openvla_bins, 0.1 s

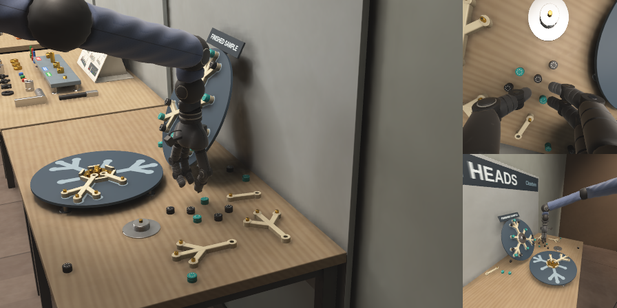R -106 74 1718, -1 91 41, -66 -31 68, 30, tips 0 -27 176, 15 25 178, -15 25 178. Base. Camera 822, -2 -92 -39

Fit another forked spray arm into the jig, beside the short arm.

145 132 119 127 105 118 50 128 128 128 128 128 128 128 128 128 128 128 128
